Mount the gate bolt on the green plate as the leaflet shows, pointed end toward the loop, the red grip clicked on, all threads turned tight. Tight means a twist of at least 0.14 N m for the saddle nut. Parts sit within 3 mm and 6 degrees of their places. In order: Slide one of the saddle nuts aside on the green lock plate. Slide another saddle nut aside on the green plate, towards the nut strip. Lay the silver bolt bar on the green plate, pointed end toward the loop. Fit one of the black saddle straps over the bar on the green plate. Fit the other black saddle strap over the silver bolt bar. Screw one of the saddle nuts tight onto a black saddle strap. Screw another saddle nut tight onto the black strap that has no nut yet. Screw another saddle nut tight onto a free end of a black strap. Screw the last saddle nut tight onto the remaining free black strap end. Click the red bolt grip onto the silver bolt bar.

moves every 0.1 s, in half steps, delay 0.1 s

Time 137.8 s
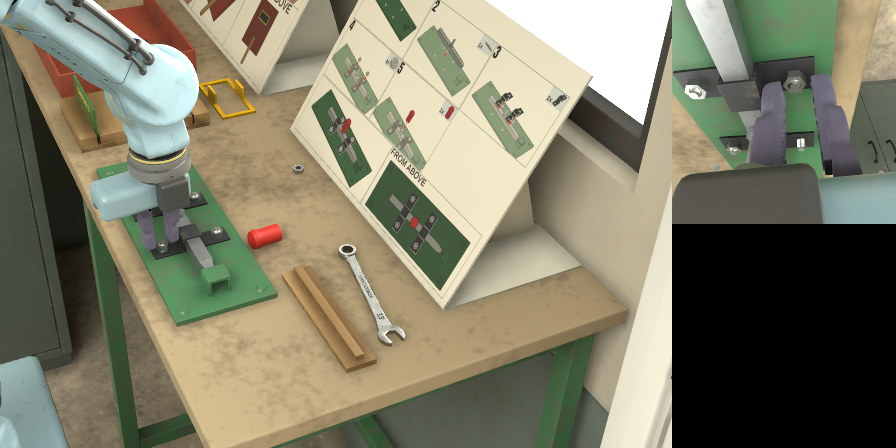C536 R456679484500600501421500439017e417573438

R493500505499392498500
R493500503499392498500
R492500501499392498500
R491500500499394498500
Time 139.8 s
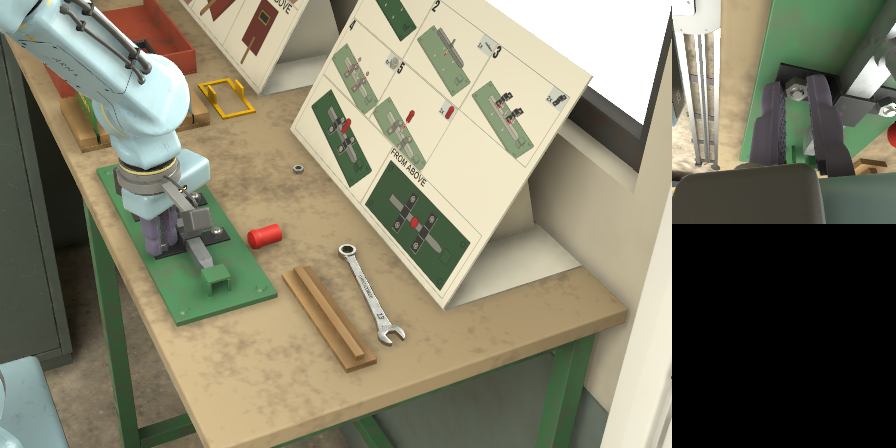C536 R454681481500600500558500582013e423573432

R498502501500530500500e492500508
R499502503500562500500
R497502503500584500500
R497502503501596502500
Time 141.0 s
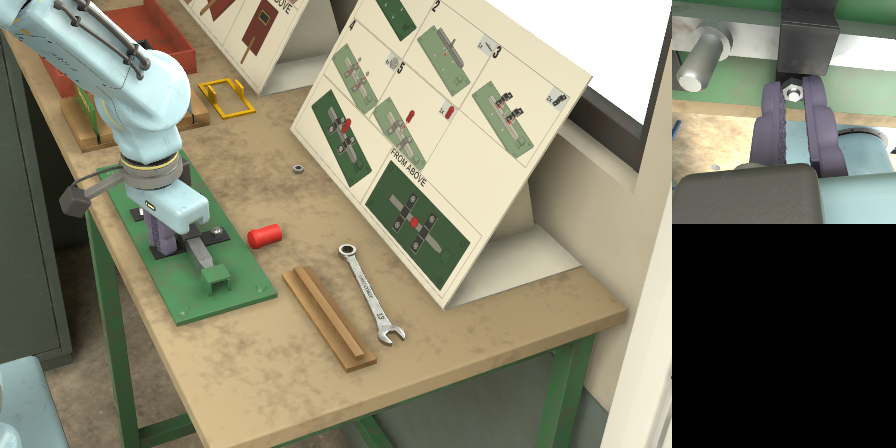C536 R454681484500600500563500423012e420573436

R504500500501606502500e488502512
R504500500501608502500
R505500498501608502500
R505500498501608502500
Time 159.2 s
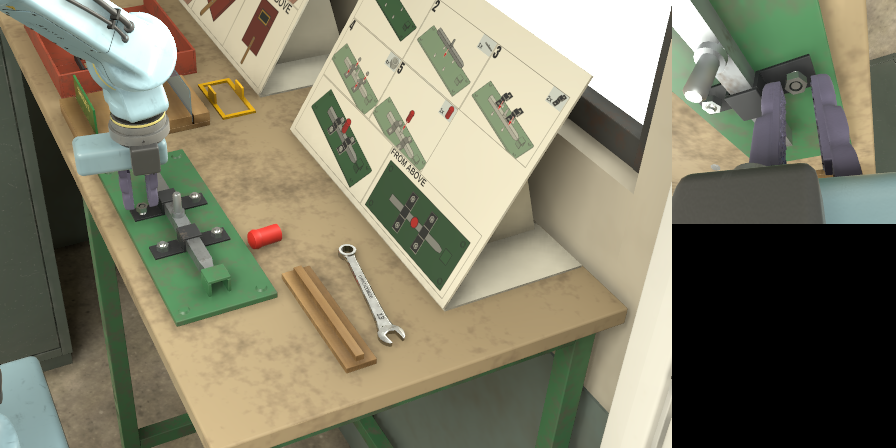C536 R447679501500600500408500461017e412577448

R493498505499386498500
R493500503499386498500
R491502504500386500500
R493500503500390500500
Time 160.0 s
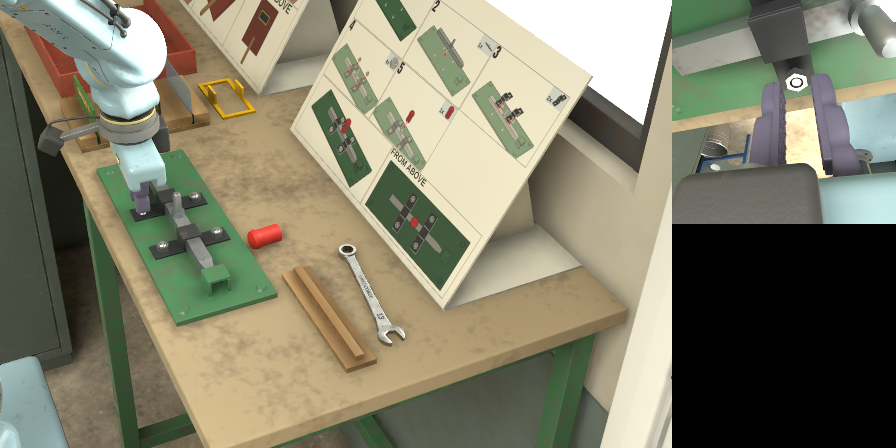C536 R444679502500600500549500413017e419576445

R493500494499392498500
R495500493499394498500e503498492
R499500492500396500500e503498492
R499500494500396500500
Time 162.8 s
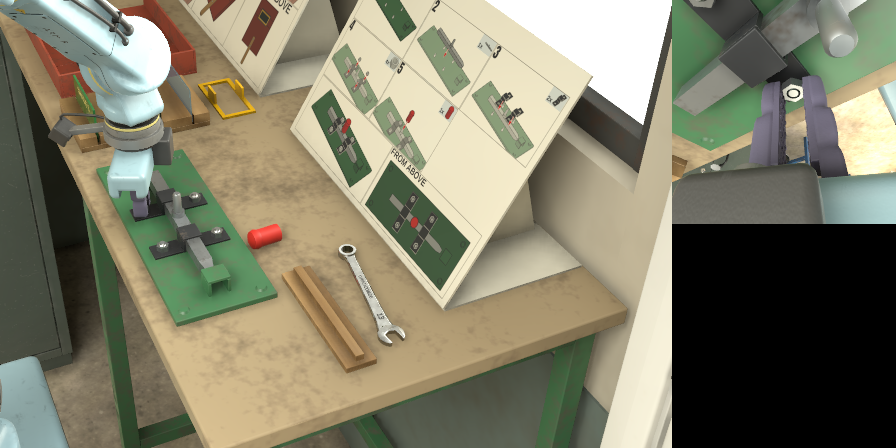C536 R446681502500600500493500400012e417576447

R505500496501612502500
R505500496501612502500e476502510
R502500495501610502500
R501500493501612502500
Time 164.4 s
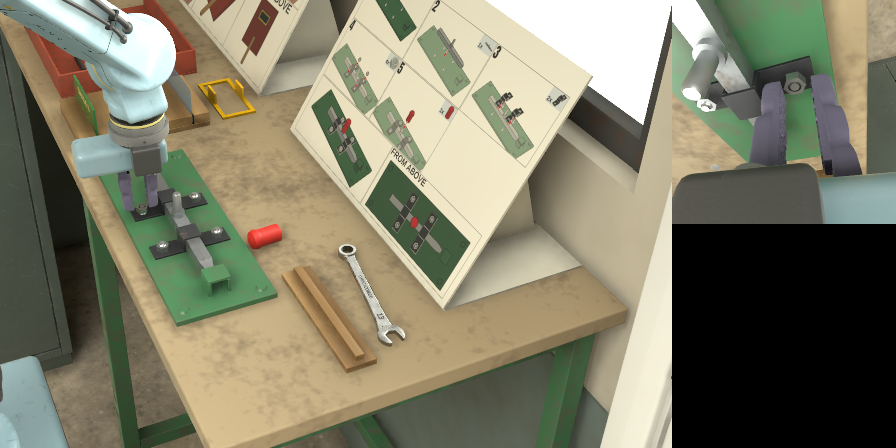C536 R447679501500600500411500455017e411577449

R493498505499388498500
R493498503499388498500
R493500503499388498500
R493502503500390500500
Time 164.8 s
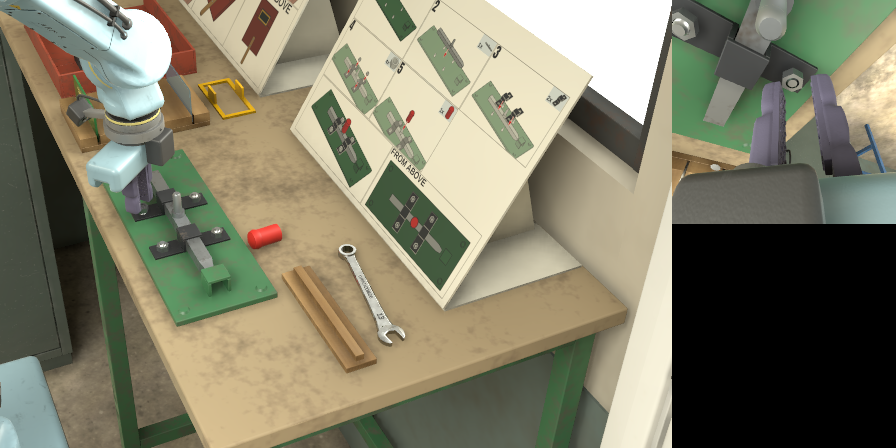C536 R446679502500600500475500403017e415576447

R491500500500392500500
R492500497499392498500
R494500496499392498500
R494500496499392498500
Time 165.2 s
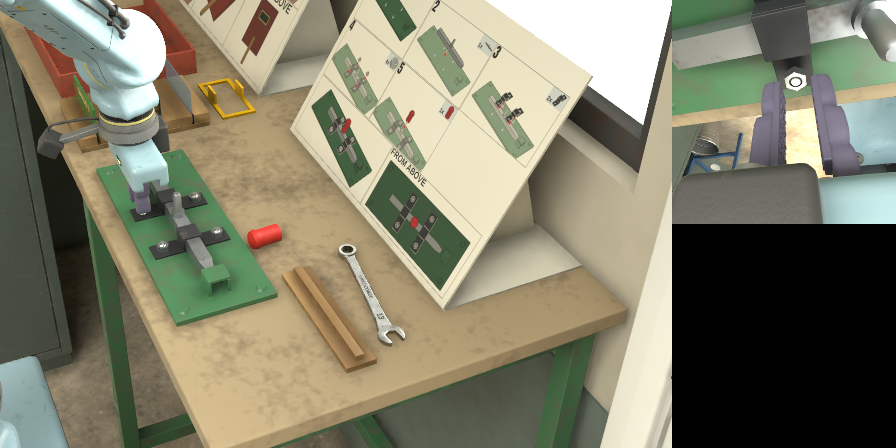C536 R444679502500600500554500416017e418576445

R495500493500394500500
R497500493500394500500e503498492
R499500492499396498500
R499500494499396498500
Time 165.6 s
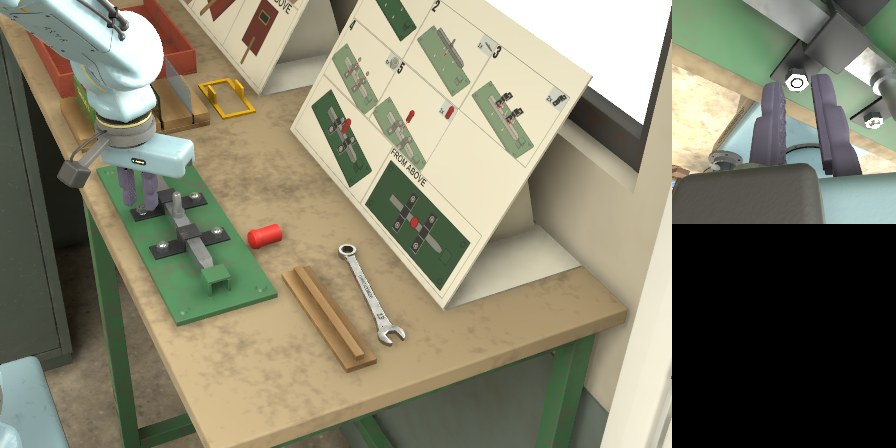C536 R443679501500600500598500480017e420575443

R504500494500396500500
R504500494500396500500
R504504494499404498500
R504510494499414498500
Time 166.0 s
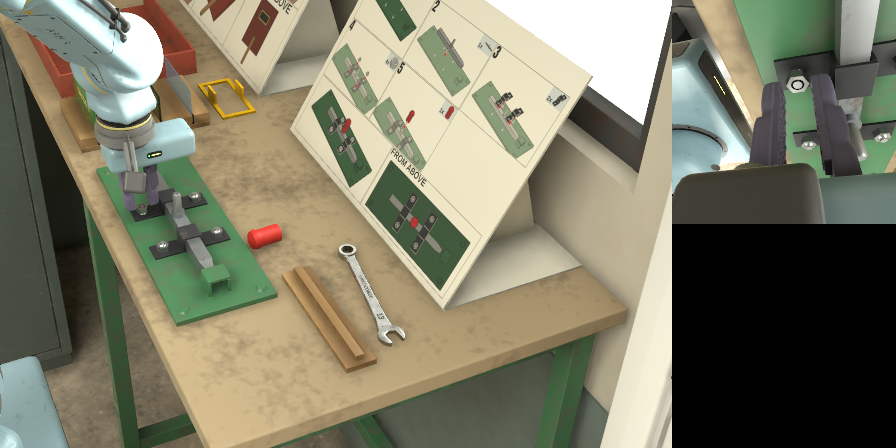C536 R444679499500600500584500555017e423575441

R505512496500436500500
R502506499500472500500
R501502502500494500483
R502500504
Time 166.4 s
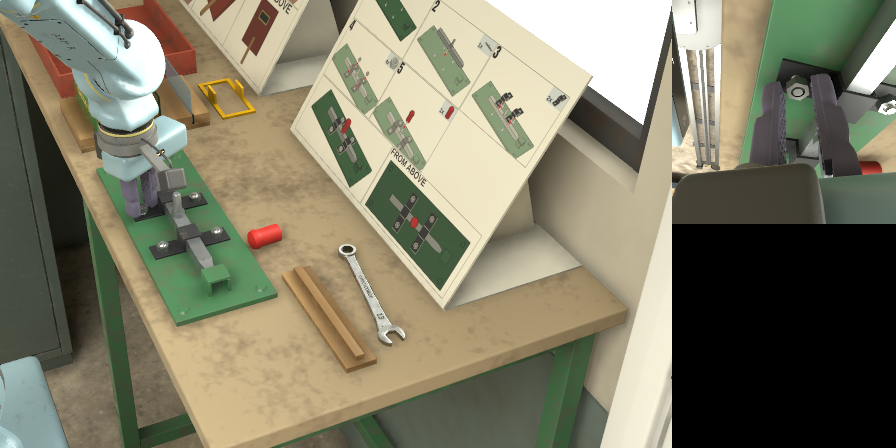C536 R444681499500600500558500582017e425575441

R502500504500520500500
R499500503501552502500
R499500503501578502500
R499500503500596500500
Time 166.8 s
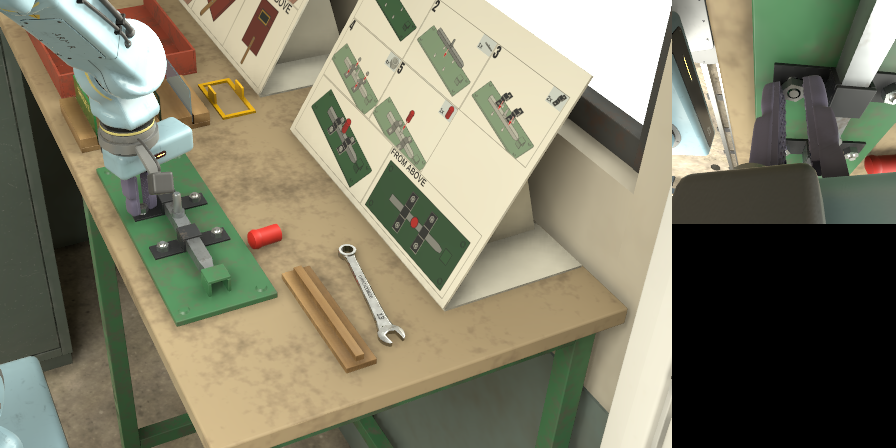C536 R444681500499600500577500564012e424575442

R499500503500602500500
R500500504500604500500
R500500504500606500500
R502500504501608502500
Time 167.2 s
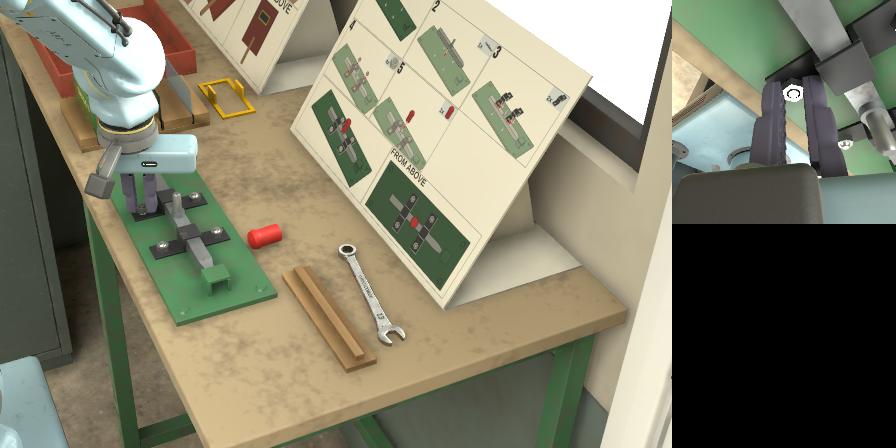C536 R444681501500600500600500493012e422576443

R502500504501608502500e481502513
R503500501499606503500
R503500501499608503500
R504500500501608502500
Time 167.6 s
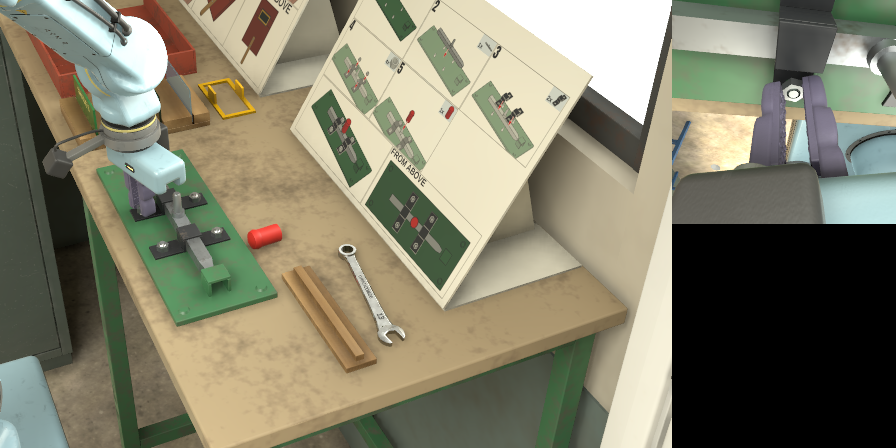C536 R445681502500600500564500423012e419576446

R504500500500608500500
R504500498499608503500
R504500498501610502500
R503500497501612502500
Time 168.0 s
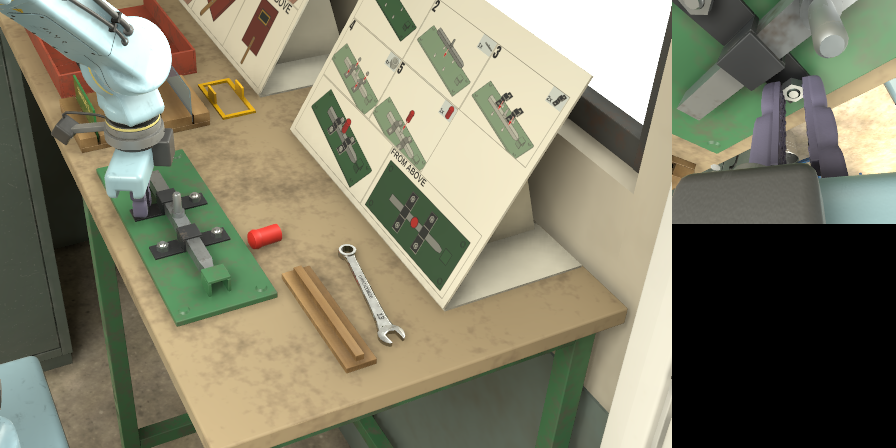C536 R446681502500600500487500401012e416577448

R503500497501610502500
R502500495501612502500e474504511
R502500495501614502500
R499500494501610502500
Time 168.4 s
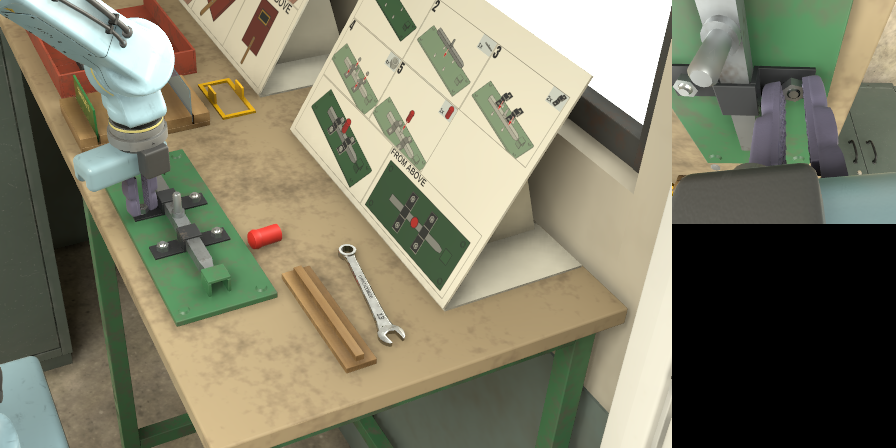C536 R447681501500600500417500444012e412577450

R499500494501600502500
R498500496501580502500
R499500498501544502500
hold
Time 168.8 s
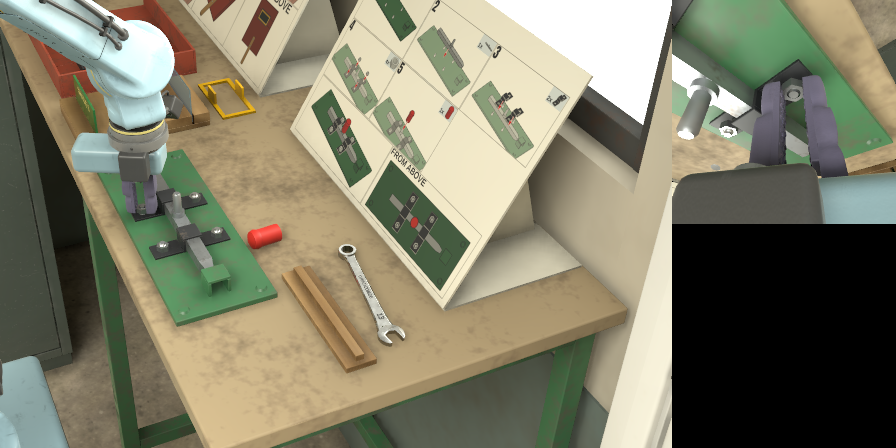C536 R447681500500600500400500507012e407578452

hold
R502500499500500500510
R504498498500494500505
R503494503500464500500
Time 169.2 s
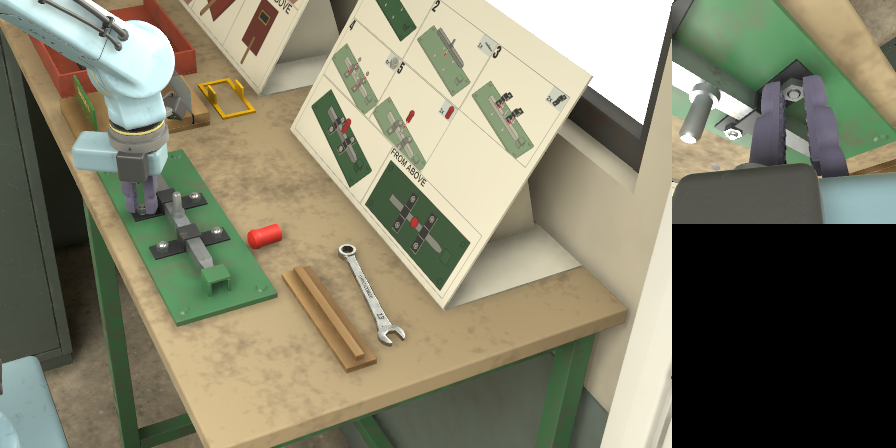C536 R447681500500600500400500509015e406578452

R501490506500430500500
R498492505500406500500
R496494506500392500500
R494498507499388498500
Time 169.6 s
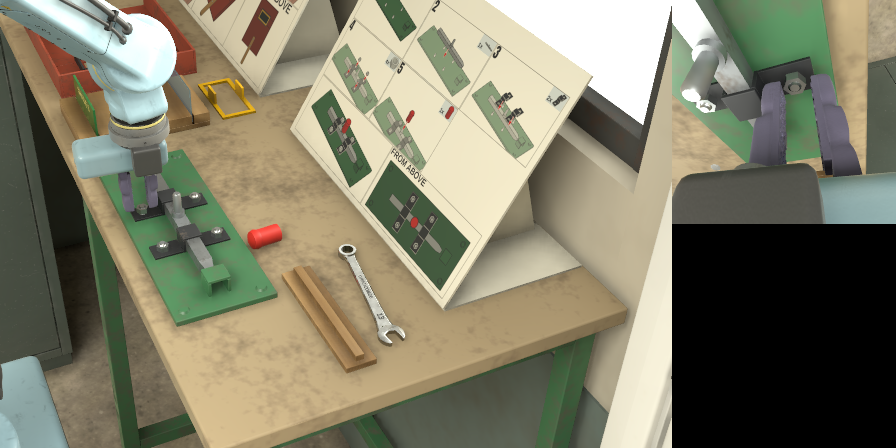C536 R447679501500600500411500455017e410577450

R493500505499388498500
R493500503500388500500
R493500503500388500500
R492500501499388498500
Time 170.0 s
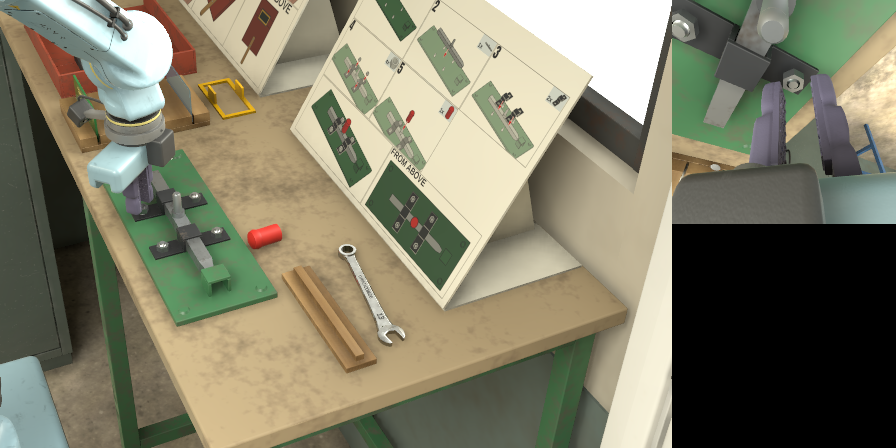C536 R446679502500600500475500403017e414576447

R491500500499388498500
R492500497500390500500
R494500496500392500500
R494500496499392498500e505498491
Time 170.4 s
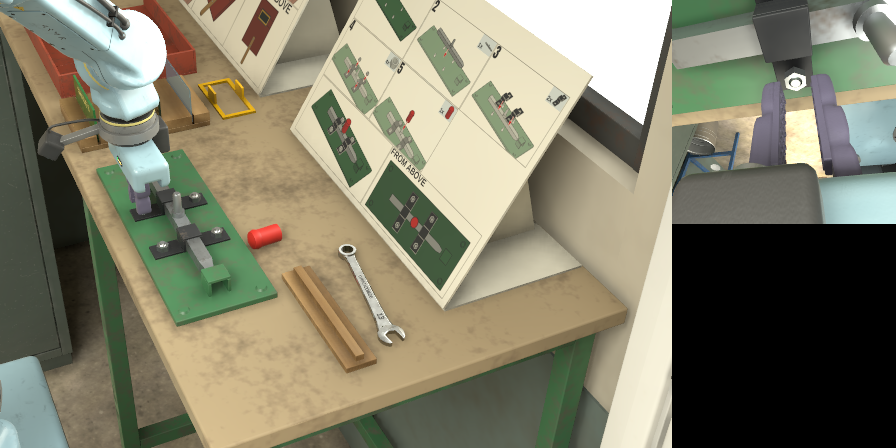C536 R444679502500600500556500417017e418576445

R495500493499394498500
R497500493500394500500
R499500492500394500500
R499500494499396498500
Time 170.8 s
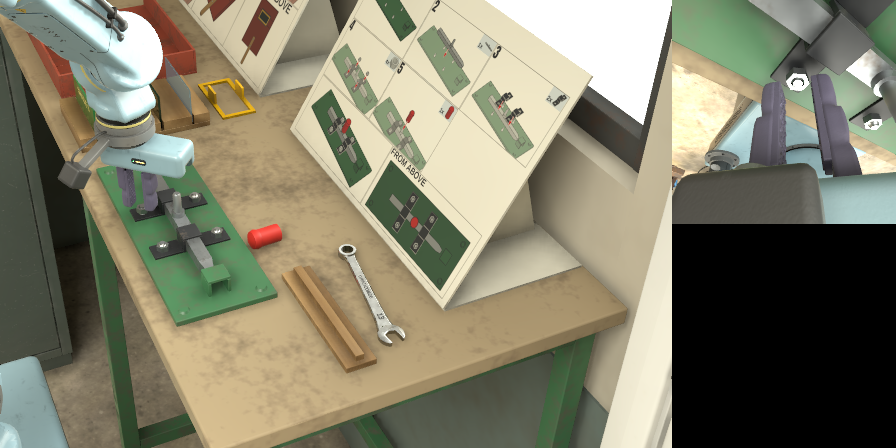C536 R443679501500600500598500483017e420575443

R502500495499398498500
R504500494500398500500
R504504494500404500500
R504512494500414500500
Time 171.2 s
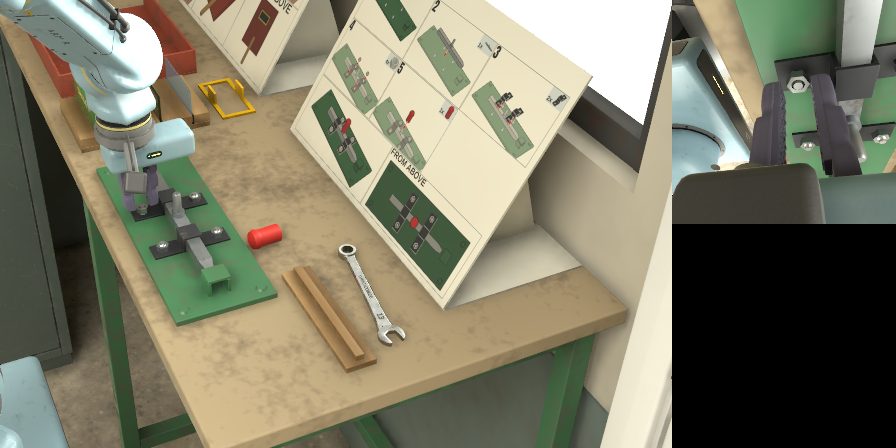C536 R444679499500600500582500557017e422575441

R505512498500442500500
R504506500500474500483
hold
R501500502
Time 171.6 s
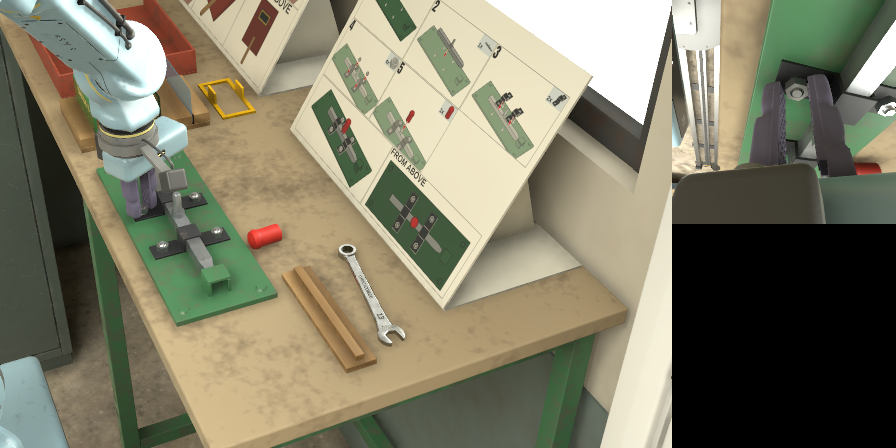C536 R445681499500600500557500582013e425575442

R498500501500524500500
R497500503500558500500
R497500503500582500500
R497500503501596502500e482500510
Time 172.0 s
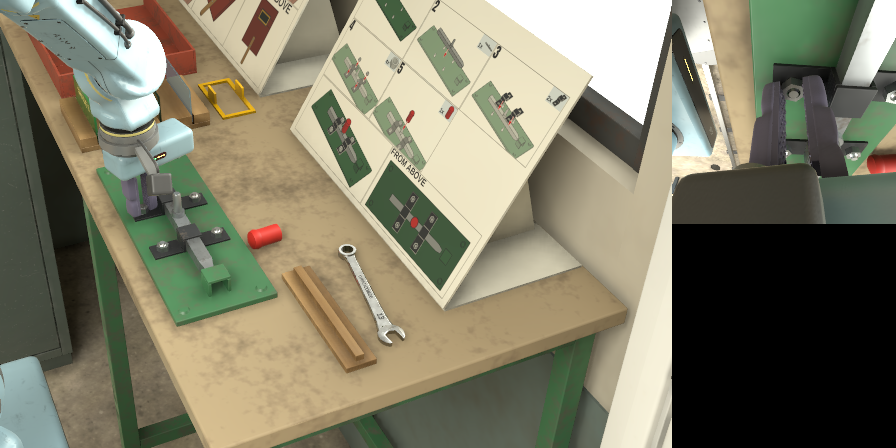C536 R445681500500600500578500563012e424575442

R498500505501604502500
R500500504500604500500
R500500504500606500500
R502500504501606502500
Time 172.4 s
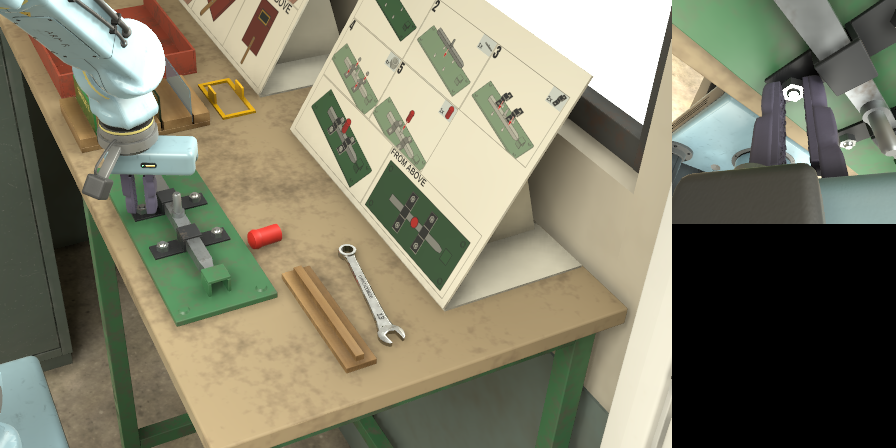C536 R444681501500600500600500491012e421576444

R502500504501608502500
R503500503501608502500
R503500503501608502500
R504500500501608502500
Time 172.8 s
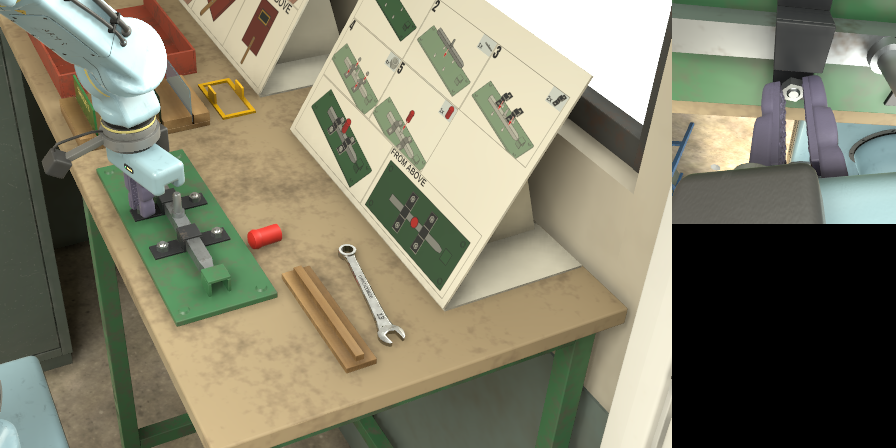C536 R445681502500600500562500422012e418576446

R504500500501612502500
R505500498499612503500e478504514
R505500498499612503500
R505500496501612502500
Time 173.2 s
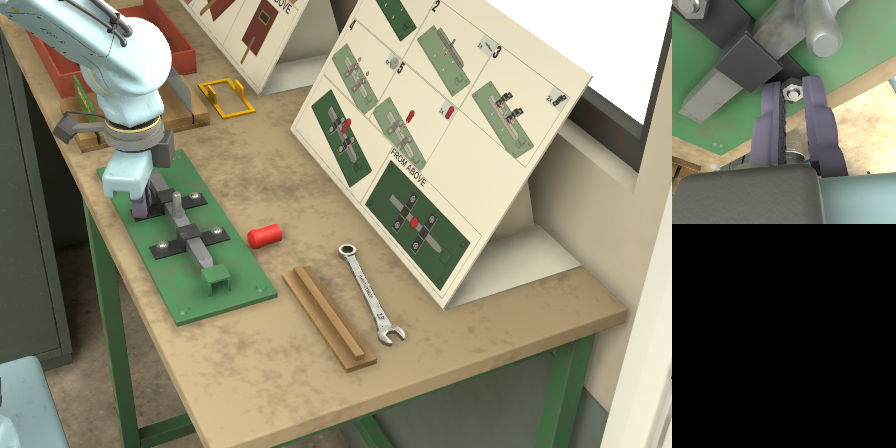C536 R446681502500600500483500401012e415577448

R505500496501612502500
R504500494501616502500
R501500493501616502500
R501500493500610500500
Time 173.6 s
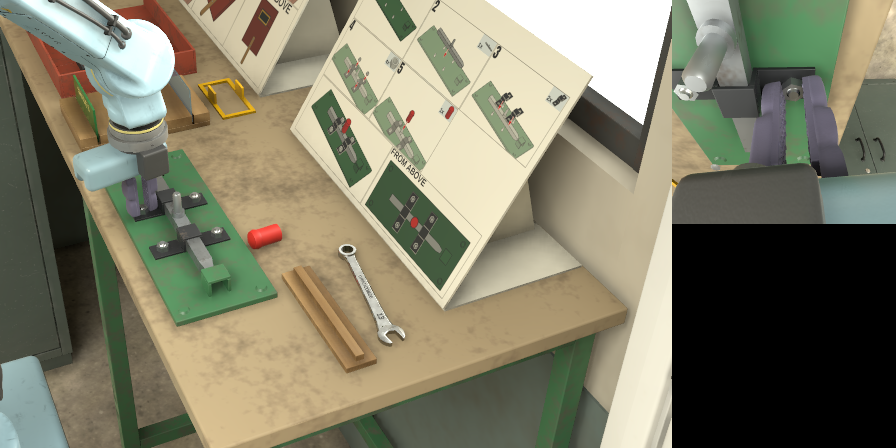C536 R447681501500600500414500449012e410578451

R499500494500596500500
R499500494501572502500
R498500496501534502500
hold
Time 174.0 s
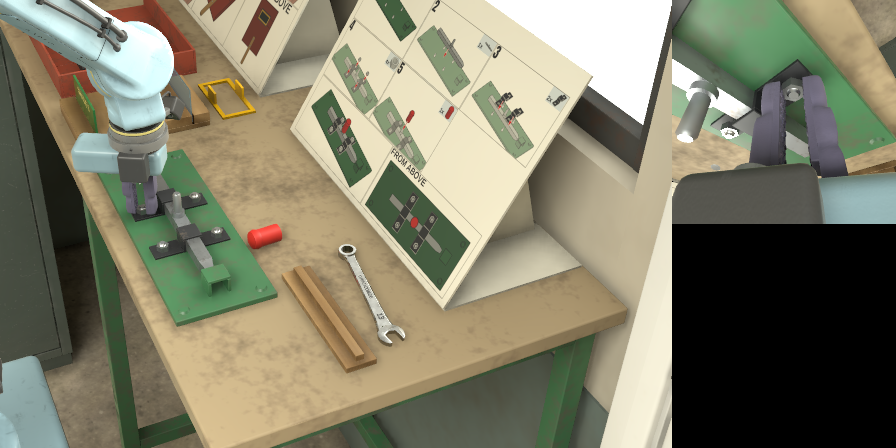C536 R447681501500600501400500509012e405579453

R499500498498500501500
hold
hold
R501500497500498500510
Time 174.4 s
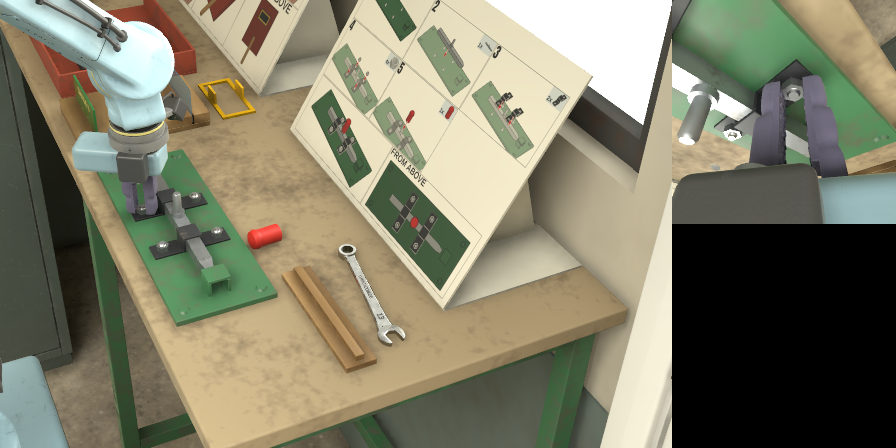C536 R447681501500600500401500510012e405579453

R504498498500492500505
R503494501500464500500
R501490506500430500500
R499490507499404498500
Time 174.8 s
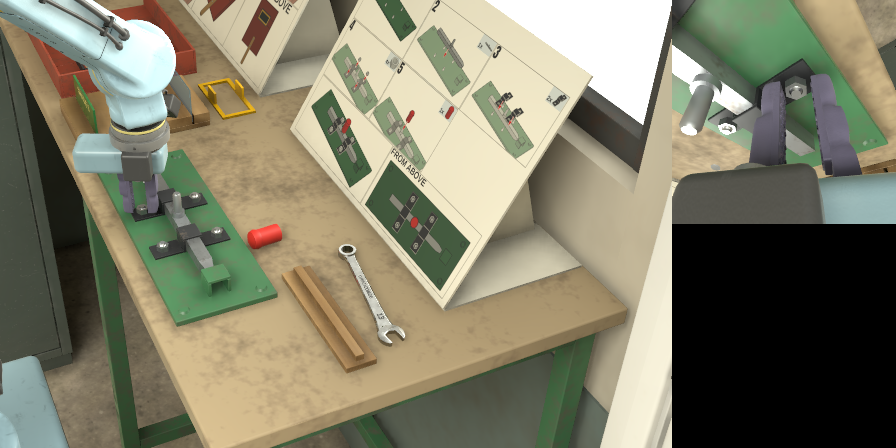C536 R448681501500600500400500492017e406578452

R496494506499388498500
R493498505500384500500
R493500505500386500500e515498494
R493500503499388498500
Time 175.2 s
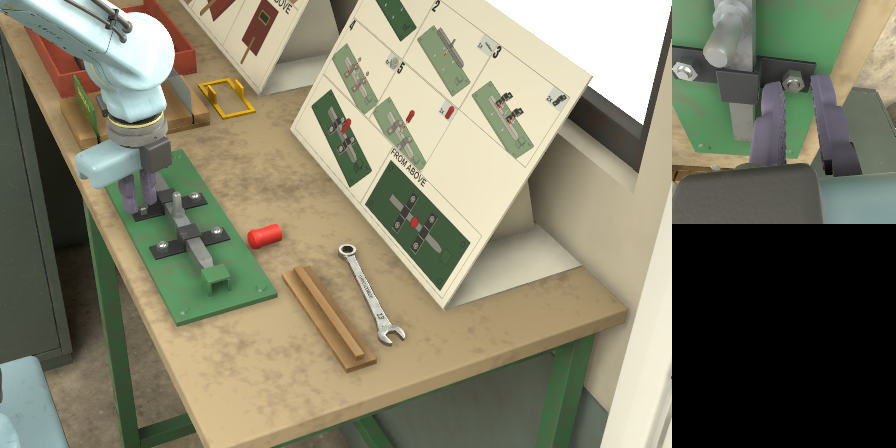C536 R447679502500600501439500421017e412577449

R491500504499388498500
R492500501499388498500
R491500500499386498500
R492500497499388498500
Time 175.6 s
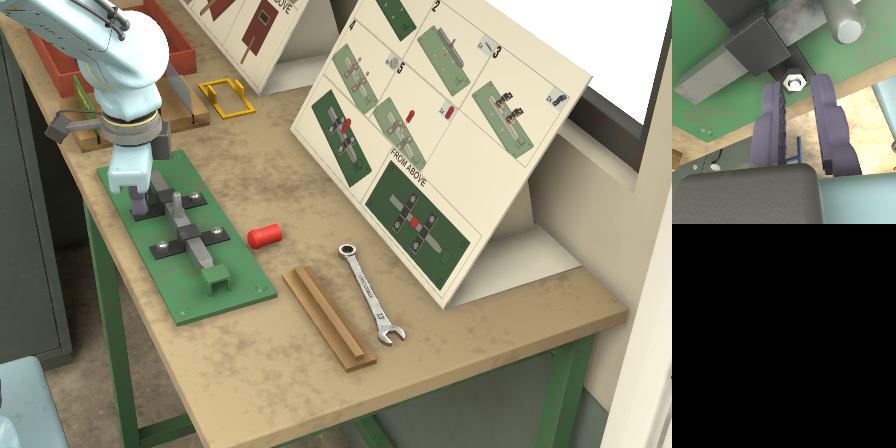C536 R445679502500600500519500402017e415576447

R494500496500392500500
R494500496498392501500
R495500493499392498500
R497500493499392498500
